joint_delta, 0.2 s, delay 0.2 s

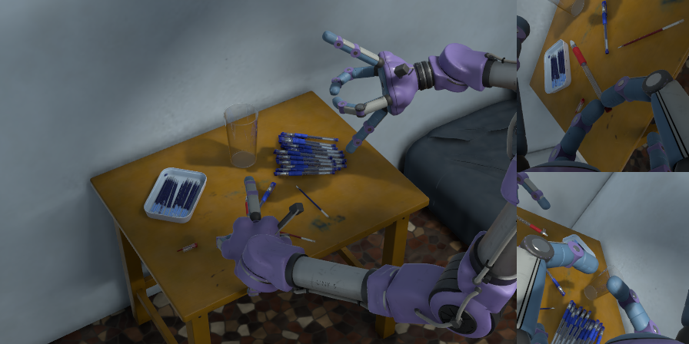R joints -11 20 92 115 -42 15, 598 -231 292, 78 60 -19, 59 -80 -8, 22, tips 0 -21 163, 146 0 157, 0 21 163, -146 0 157. L joints 8 -4 64 66 -53 19, 628 58 107, 52 -61 -60, -79 -61 -7, 2, tips 0 10 162, 116 0 177, 1 -11 163, -116 0 177. Camera -64 1067 1420, 41 -61 -68, -85 -53 -3

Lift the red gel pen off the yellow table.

R564446418483334662499t500500500i500500500m500500500r500500500 L520542503632374383498t500492494i500500500m500513489r500500500
